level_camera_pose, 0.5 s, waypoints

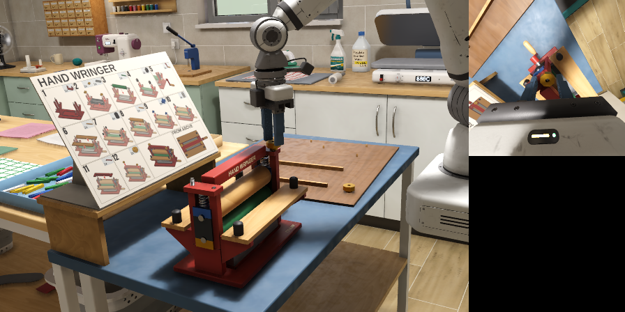R 67 309 1093, 0 100 0, 42 0 -91, 38. Base. Camera 528, -2 30 95, 100 6 0
R517577523500600500542500409038 B500500500

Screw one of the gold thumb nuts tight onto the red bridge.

R516577523500600500600500493038
